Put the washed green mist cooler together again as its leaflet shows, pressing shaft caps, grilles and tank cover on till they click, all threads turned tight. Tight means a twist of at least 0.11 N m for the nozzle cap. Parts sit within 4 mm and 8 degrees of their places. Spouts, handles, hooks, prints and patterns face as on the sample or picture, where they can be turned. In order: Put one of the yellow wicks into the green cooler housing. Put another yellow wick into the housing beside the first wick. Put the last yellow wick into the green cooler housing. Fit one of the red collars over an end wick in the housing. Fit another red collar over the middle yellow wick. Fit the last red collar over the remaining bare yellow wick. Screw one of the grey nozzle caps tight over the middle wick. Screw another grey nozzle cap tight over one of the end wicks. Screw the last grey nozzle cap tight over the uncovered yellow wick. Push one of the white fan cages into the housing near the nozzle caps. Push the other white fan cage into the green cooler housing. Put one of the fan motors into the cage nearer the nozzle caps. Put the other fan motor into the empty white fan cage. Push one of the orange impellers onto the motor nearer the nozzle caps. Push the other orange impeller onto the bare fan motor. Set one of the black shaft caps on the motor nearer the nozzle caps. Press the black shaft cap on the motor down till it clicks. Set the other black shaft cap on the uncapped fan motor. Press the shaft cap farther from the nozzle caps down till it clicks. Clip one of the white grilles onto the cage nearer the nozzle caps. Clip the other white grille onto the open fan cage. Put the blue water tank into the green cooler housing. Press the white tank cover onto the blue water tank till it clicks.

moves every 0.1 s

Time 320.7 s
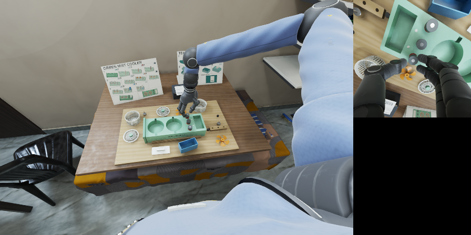C550 R517663399500600500414500448024t500476676i515522678m485522678e614534377 E482550

R498498500500452500500
R498498499500452500500e495494501
R498499499501451500500
R498498499501452500500e497491500
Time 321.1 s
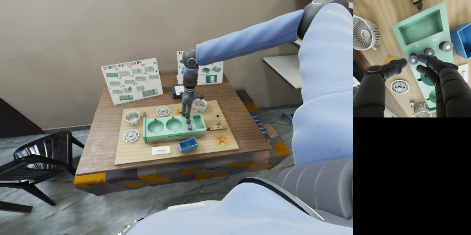C550 R516663400500600500471500404024t500476676i515522678m485522678e612531378 E482550

R498498499500451500500
R498498499500452500500
R498499498500452500500e494492501
R498499498500451500500
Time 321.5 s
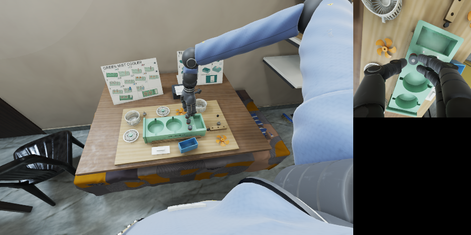C550 R515663400500600500550500414024t500476676i515522678m485522678e609527378 E482550

R498498498500451500500
R499498498500452500500e496493500
R499498498500452500500
R498498497500452500500e496490500
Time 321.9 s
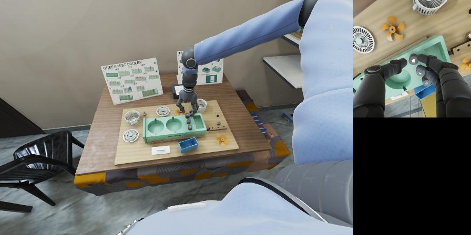C550 R515663399500600500595500469024t500476676i515522678m485522678e607523378 E482550

R499499497500451500500
R499498498500451500500
R500499498500451500500e495492500
R500499497500461500500
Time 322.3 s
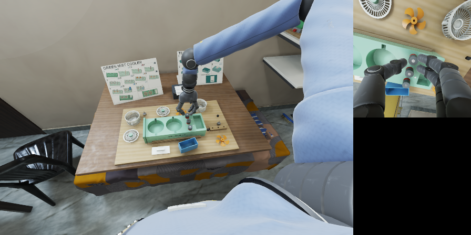C550 R515663399500600500592500539024t500476676i515522678m485522678e605518378 E482550

R499498498500480500500e502503500
Re507511500
Re508513500
hold
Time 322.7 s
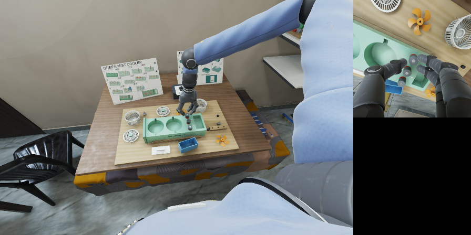C550 R515663399500600500587500549024t500476676i515522678m485522678e606520378 E482550

hold
hold
R499499498t500502500i500497500m500497500e506510500
Rt500504500i500495500m500496500e508514500
